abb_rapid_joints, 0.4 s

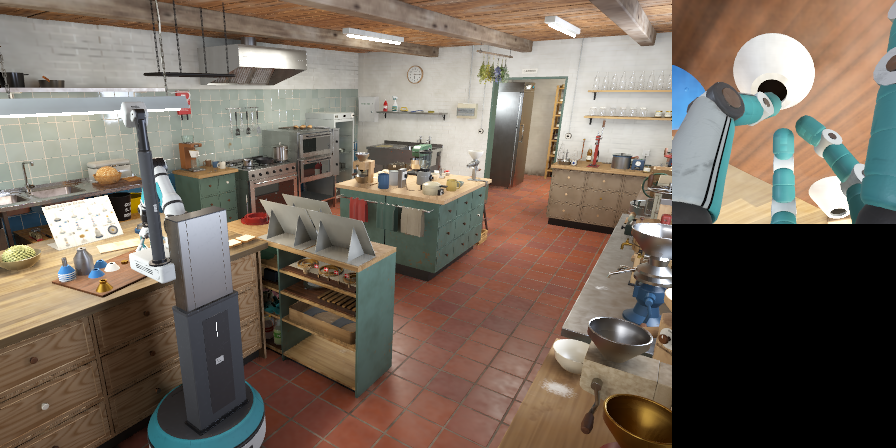R joints 13 41 98 0 41 -13, 603 -123 72, 0 0 -100, 100 0 0, 19, tips 0 -17 146, 105 -34 136, 11 14 146, -11 14 146, -113 -36 129. Torso joints 795. Base. Camera -1758 1084 975, 59 -75 -30, -78 -62 0
MoveAbsJ [12.8,40.7,98.2,0.1,40.9,-12.7], vmax, fine, tool0;
g_MoveTo 19.2;
Set_thumb [0.0,-17.5,146.1];
Set_index [105.0,-34.1,136.1];
Set_middle [10.6,14.4,146.1];
Set_ring [-10.6,13.9,146.2];
Set_little [-112.9,-36.4,129.0];
Set_torso [794.8];
Set_base [0.0,0.0,0.0];

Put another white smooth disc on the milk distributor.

MoveAbsJ [12.7,40.9,98.1,0.1,40.8,-12.6], vmax, fine, tool0;
g_MoveTo 19.0;
Set_thumb [0.0,-18.1,145.9];
Set_index [109.3,-35.4,131.9];
Set_middle [10.8,14.4,146.1];
Set_ring [-10.6,13.5,146.4];
Set_little [-112.3,-36.3,129.6];
Set_base [-0.2,0.0,0.0];
